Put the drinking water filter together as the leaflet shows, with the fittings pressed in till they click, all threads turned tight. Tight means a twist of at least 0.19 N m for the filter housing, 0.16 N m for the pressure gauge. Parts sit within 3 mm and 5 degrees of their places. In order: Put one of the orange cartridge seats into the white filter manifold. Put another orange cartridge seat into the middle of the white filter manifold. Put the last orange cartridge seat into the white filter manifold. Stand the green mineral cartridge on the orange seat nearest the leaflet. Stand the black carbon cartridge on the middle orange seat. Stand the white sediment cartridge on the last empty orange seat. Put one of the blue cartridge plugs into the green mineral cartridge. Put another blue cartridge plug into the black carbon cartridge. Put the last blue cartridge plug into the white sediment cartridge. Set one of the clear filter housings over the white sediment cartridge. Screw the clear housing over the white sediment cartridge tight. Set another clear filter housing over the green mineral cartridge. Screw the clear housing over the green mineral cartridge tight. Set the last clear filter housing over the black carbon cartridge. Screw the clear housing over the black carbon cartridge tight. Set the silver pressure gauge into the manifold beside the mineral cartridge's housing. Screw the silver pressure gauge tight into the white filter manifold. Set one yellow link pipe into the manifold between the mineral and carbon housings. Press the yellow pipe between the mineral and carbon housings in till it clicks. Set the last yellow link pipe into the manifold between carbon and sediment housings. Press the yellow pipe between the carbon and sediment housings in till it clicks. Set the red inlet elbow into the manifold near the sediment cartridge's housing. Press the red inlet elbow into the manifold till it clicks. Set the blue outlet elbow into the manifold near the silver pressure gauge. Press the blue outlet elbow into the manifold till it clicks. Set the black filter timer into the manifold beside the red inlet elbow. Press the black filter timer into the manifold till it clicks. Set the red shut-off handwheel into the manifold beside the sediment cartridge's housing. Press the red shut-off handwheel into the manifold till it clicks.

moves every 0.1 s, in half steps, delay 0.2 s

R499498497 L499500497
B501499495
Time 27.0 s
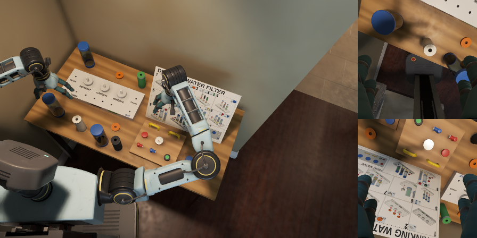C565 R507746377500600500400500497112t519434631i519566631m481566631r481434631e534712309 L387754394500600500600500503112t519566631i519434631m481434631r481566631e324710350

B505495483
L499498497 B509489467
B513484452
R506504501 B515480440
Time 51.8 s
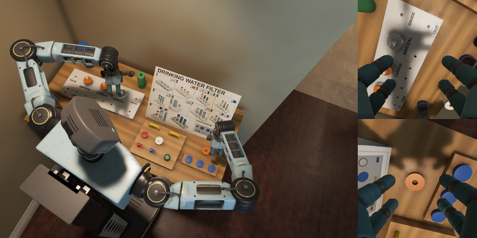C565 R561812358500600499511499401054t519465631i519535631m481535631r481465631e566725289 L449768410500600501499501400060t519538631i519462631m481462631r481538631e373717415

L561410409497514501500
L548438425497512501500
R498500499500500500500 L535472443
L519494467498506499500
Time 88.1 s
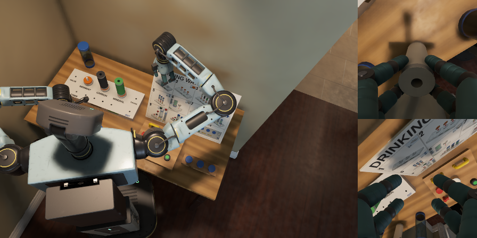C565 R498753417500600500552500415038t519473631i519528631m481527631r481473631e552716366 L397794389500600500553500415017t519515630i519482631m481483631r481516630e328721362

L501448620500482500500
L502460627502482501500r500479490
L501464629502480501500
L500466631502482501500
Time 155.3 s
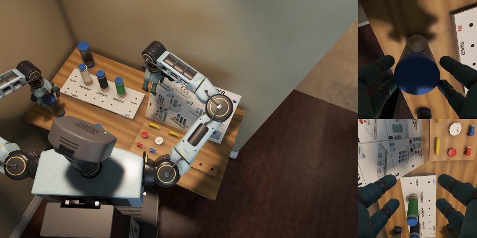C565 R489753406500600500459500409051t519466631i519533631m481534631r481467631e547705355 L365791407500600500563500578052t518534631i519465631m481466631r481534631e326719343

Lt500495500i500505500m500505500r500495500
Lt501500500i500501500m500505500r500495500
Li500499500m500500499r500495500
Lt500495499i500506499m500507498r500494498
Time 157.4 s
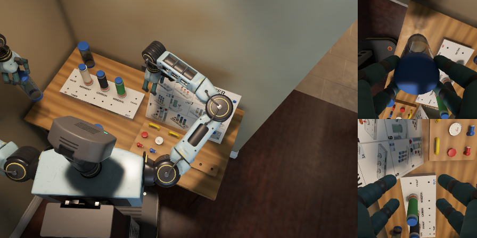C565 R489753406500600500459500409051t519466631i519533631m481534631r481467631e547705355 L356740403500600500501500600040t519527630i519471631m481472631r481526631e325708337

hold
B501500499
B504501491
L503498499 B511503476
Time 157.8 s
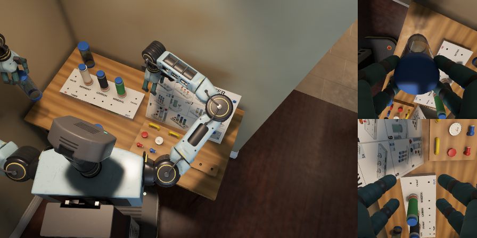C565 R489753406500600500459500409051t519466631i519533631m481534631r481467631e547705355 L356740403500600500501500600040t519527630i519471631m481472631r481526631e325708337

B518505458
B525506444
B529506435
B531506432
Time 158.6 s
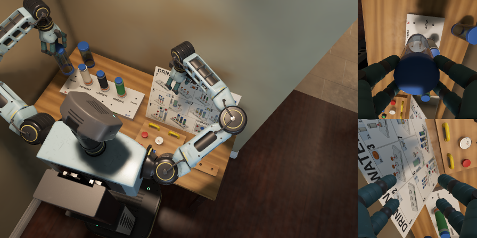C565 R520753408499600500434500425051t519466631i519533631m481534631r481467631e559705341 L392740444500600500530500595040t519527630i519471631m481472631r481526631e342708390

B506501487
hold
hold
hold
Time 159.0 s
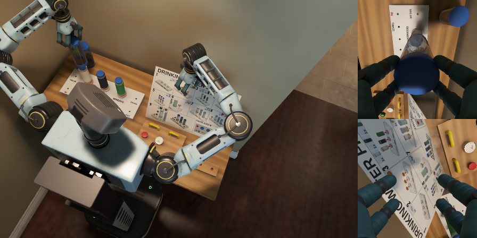C565 R525753407499600500430500429051t519466631i519533631m481534631r481467631e561705338 L400740450500600500536500593040t519527630i519471631m481472631r481526631e347708399

hold
hold
hold
L500498496
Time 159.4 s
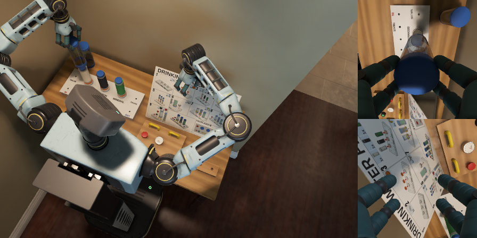C565 R525753407500600500430500429051t519466631i519533631m481534631r481467631e561705339 L399740450500600500535500593040t519527630i519471631m481472631r481526631e347708399

hold
hold
Lt499480494i501532487m501532487r501469488
hold
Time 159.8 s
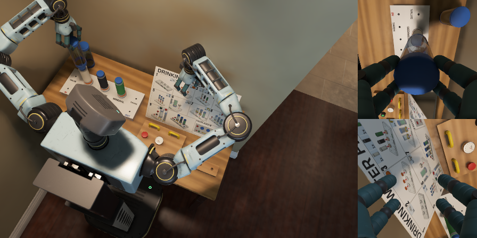C565 R525753406500600500430500429051t519466631i519533631m481534631r481467631e561705339 L399740450500600500535500593040t519527630i519471631m481472631r481526631e347708399

hold
hold
L500512496
L502526496
L502536496499500502500
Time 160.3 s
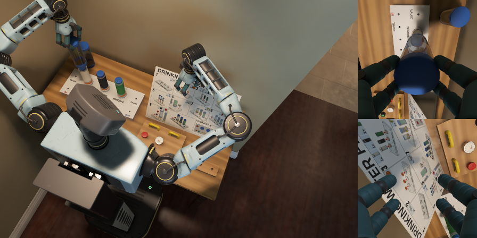C565 R525753407500600500430500429051t519466631i519533631m481534631r481467631e561705339 L399740450500600500535500593040t519527630i519471631m481472631r481526631e347709399

L502538496
L502546496
L500558496
L500572496
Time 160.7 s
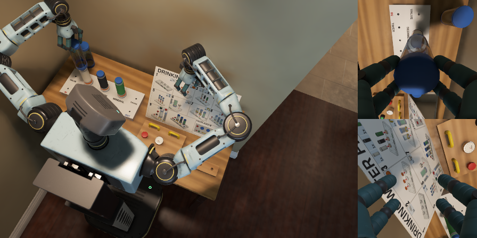C565 R525753407500600500430500429051t519466631i519533631m481534631r481467631e561705339 L399746450499600500536501593040t519527630i519471631m481472631r481526631e346711399

L499582497
L501586498
L501588498
L502588496
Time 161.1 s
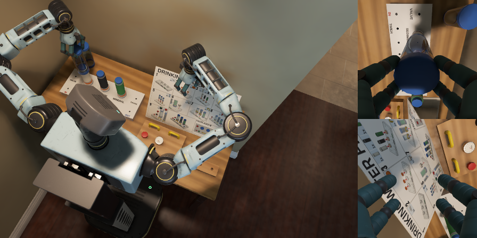C565 R525753407500600500430500429051t519466631i519533631m481534631r481467631e561705339 L399758450499600500536501593040t519527630i519471631m481472631r481526631e344715398

L500586496
L500572496e496510498
L500556496
L501540498
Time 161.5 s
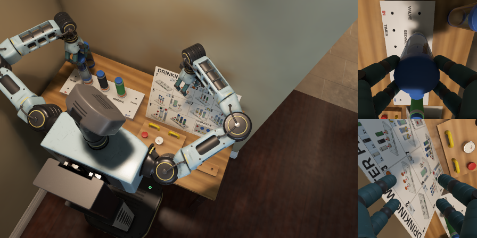C565 R525753407500600500430500429051t519466631i519533631m481534631r481467631e561705339 L399774450499600499536501593040t519527630i519471631m481472631r481526631e343719398

L501528498
L502518496
hold
hold
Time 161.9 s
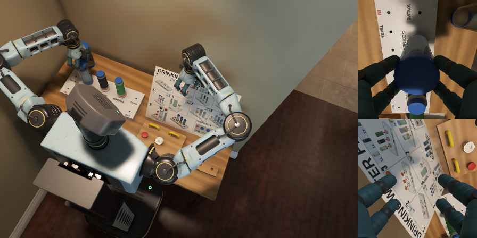C565 R525753407500600500430500429051t519466631i519533631m481534631r481467631e561705339 L399780450499600499535501593040t519527630i519471631m481472631r481526631e343719398

hold
hold
L502498496500514500500t499484495i501527490m501527490r501475491
L500498496501532498500t499486497i501523493m501523493r501479494
L500500496501570498500t499488498i501521494m501520494r501481495
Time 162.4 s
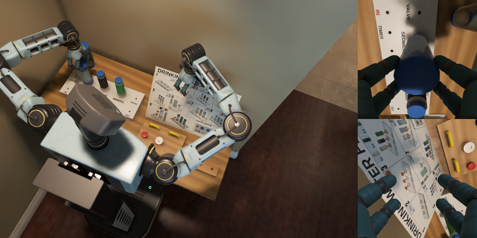C565 R525753407500600500430500429051t519466631i519533631m481534631r481467631e561705339 L399780450499600500536500593040t519527630i519471631m481472631r481526631e343720398

L500500496500604500500t499489498i501518495m501518495r501483496
L501500498500630500500t499490498i501517496m501517496r501484496
L501500498500642500500t499490498i501515496m501515496r501485496
L501500498500646500500t499491498i501515496m501515496r501486496e505496504
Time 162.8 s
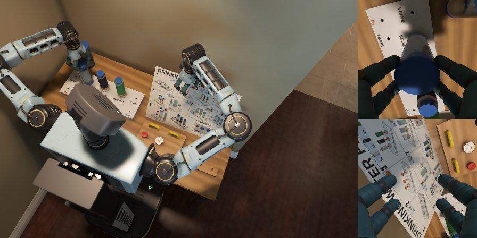C565 R525753407500600500430500429051t519466631i519533631m481534631r481467631e561705339 L399780450500600500569500572041t519528631i519471631m481472631r481527631e343720398

L501500498500646500500i501514496m501514496r501487496
L501500498500646500500i501514497m501514497r501487497
L501500498500648500500t500492498i501514496m501514496r501488497
L501500498500648500500t500492499i501514497m501514497r501488498
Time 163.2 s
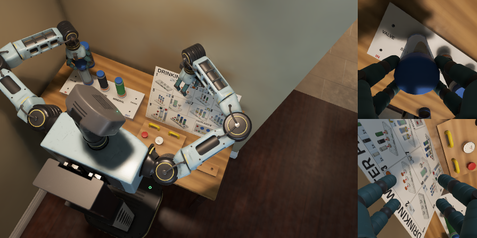C565 R525753407500600500430500429051t519466631i519533631m481534631r481467631e561705339 L399780450500600500600500490042t519528631i519471631m481471631r481527631e343720398

L501500498500648500500i501514497m501514497r501488498e500498500
L503500499500646500500i501514497m501514497r501488498
L503500499500646500500i501514497m501514497r501487497
L503500499500648500500i501514497m501514497r501488497
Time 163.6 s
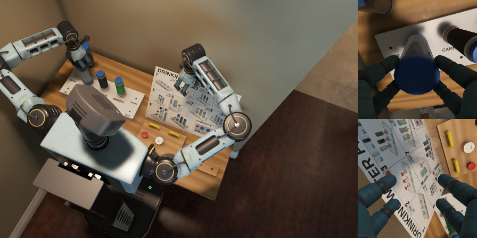C565 R525753407500600500430500429051t519466631i519533631m481534631r481467631e561705339 L399780450500600500568500427042t519528631i519471631m481471631r481527631e343721398

L503500499500648500500i501514497m501514497r501488497
L503500499500648500500i501513497m501514497r501488497e500498500
L503500497500640500500i501513497m501514497r501488497
L503500497500602500500i501513497m501513497r501488497
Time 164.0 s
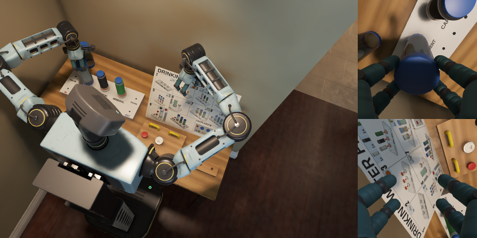C565 R525753407500600500430500429051t519466631i519533631m481534631r481467631e561705339 L399780450500600500483500401042t519528631i519471631m481472631r481527631e343721398

Li501513497m501513497r501488497
Li501513497m501513497r501488497
Li501513497m501513497r501488497
Li501513497m501513497r501488497
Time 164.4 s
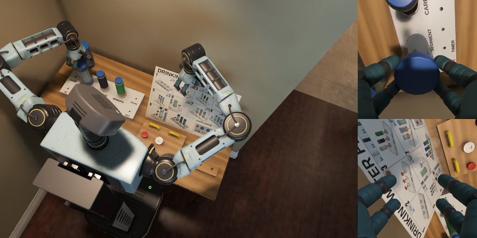C565 R525753407500600500430500429051t519466631i519533631m481534631r481467631e561705339 L399780450500600500443500418042t519528631i519471631m481472631r481527631e343721398

Li501513497m501513497r501488497
Lt500496499i501507499m501507499r501494499
L502500496t500501500i500500501m500500501r500500501
L502500496501496498500t500502500i500498500m500498500r500502500
L502500496501492498500t500504500i500496500m500496500r500504500
L502500496500466500500t500506500i500494499m500494499r500508499
L502500496500422500500i500494500m500493500r500508499
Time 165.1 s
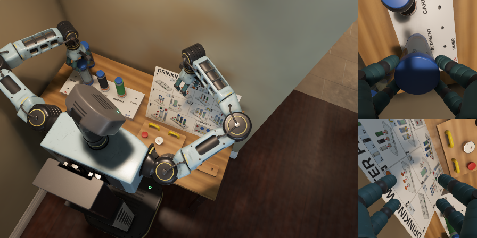C565 R525753407500600500430500429051t519466631i519533631m481534631r481467631e561705339 L399780450500600500443500418045t519530631i519469631m481470631r481529632e343721398

L501498498500382500500i500497500m500496500r500505500e505494504
L499498497500358500500r500501500
L499498497500348500500
L499498497500346500500
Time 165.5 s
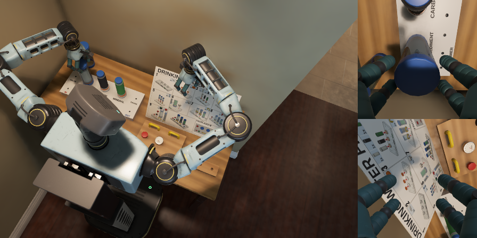C565 R525753407500600500430500429051t519466631i519533631m481534631r481467631e561705339 L399781450500600500482500402056t519536631i519464631m481464631r481537631e343721398

L501498498500344500500
L501498498500346500500e502494501
L501500498502344501500
L501498498502346501500
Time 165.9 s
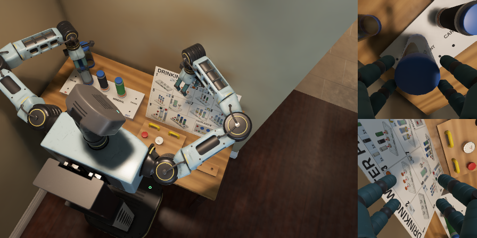C565 R525753407500600500430500429051t519466631i519533631m481534631r481467631e561705339 L399780450500600500563500422056t519536631i519464631m481464631r481536631e343721398

L500498496502344501500
L500498496500346500500
L500500496500344500500e505494504
L501498498500344500500
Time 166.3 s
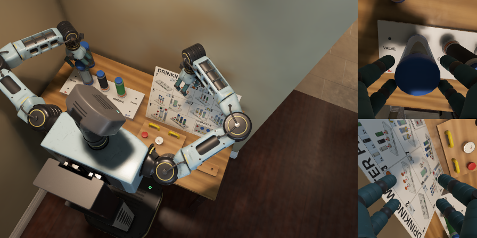C565 R525753407500600500430500429051t519466631i519533631m481534631r481467631e561705339 L399780450500600500600500497056t519536631i519464631m481464631r481536631e342721398

L501498498500344500500
L501498498500346500500
L501498498500346500500
L501500498500346500500e505496504
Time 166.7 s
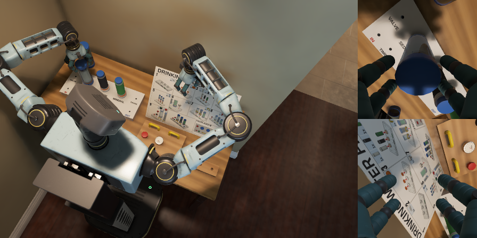C565 R525753407500600500430500429051t519466631i519533631m481534631r481467631e561705339 L399780450500600500558500581056t519536631i519464631m481464631r481536631e343720398

L501500498500344500500
L501498498500344500500
L501498498500344500500
L499498497500346500500e505496504
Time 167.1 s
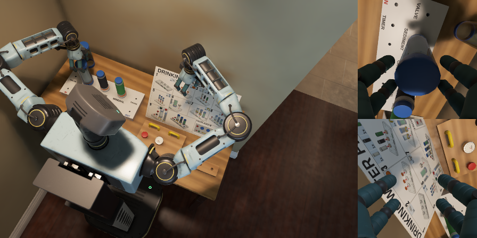C565 R525753407500600500430500429051t519466631i519533631m481534631r481467631e561705339 L399781450500600500487500599056t519536631i519464631m481464631r481536631e343720398

L499498497500346500500
L499498497500346500500
L502498496500344500500
L502500496500344500500e505496504
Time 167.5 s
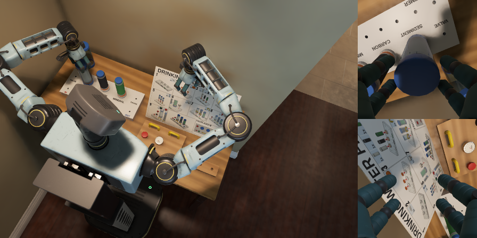C565 R525753407500600500430500429051t519466631i519533631m481534631r481467631e561705339 L399780450500600500411500545056t519536631i519464631m481464631r481536631e343720398

L501498498500370500500
L501498498500416500500
hold
hold
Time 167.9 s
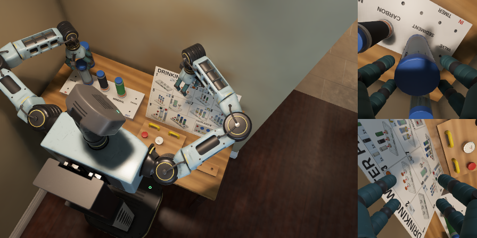C565 R525753407500600500430500429051t519466631i519533631m481534631r481467631e561705339 L399781450500600500404500473056t519536631i519464631m481464631r481536631e343720398

hold
hold
Lt499495500i500505500m500505500r500495500
hold
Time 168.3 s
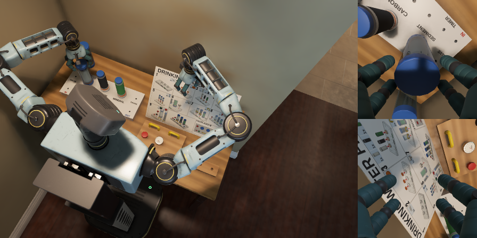C565 R525753407500600500430500429051t519466631i519533631m481534631r481467631e561705339 L399781450500600500406500467056t519536631i519464631m481464631r481536631e343720398

Lt500495500i500505500m500505500r500495500
Lt500495500i500505500m500505500r500495500
Lt500495500i500505500m500505500r500495500
L499498497500502500500t500499500m500501500r500495500
L501498498500512500500t500498500i500503500m500503500r500497500
L501498498500532500500t500495499i500508499m500509498r500492498
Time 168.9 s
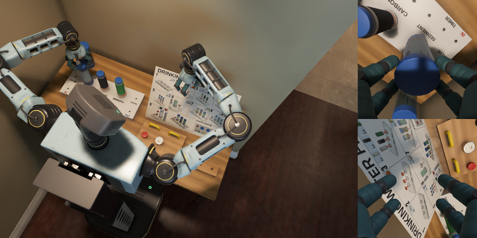C565 R525753407500600500430500429051t519466631i519533631m481534631r481467631e561705339 L399780450500600500405500468044t519530631i519470631m481469631r481530631e343720398

L501500498500570500500t500491498i500513497m500515497r500487497
L499500497500608500500t500491498i500514497r500486497
L499500497500636500500i500513497r500487497e500498500
L501500498500648500500
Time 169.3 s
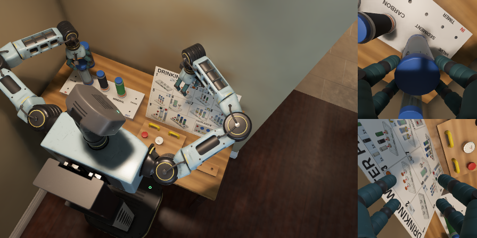C565 R525753407500600500430500429051t519466631i519533631m481534631r481467631e561705339 L399781450500600500401500489041t519529631i519471631m481471631r481529631e343720398

L502500496500652500500
L502500496500652500500
L500500496500652500500e500498500
L499498497500654500500
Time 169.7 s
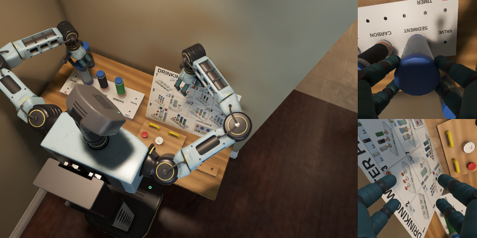C565 R525753407500600500430500429051t519466631i519533631m481534631r481467631e561705339 L399781450500600500424500565041t519528631i519471631m481471631r481529631e343720398

L500498496500654500500
L502500496500654500500
L500500496500652500500
L500500496500652500500e502494501
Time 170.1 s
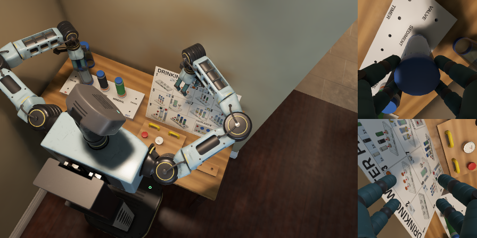C565 R525753407500600500430500429051t519466631i519533631m481534631r481467631e561705339 L399781450500600500509500600041t519528631i519471631m481471631r481529631e343720398

L499498497500652500500
L499498497500654500500
L499498497500654500500
L500500496501654498500
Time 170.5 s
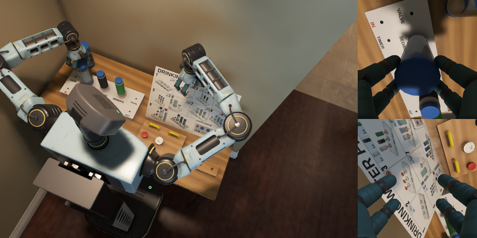C565 R525753407500600500430500429051t519466631i519533631m481534631r481467631e561705339 L399781450500600500574500567041t519528631i519472631m481471631r481529631e343720398

L500500496501652498500
L499500497500652500500e500498500
L499498497500652500500
L499498497500654500500
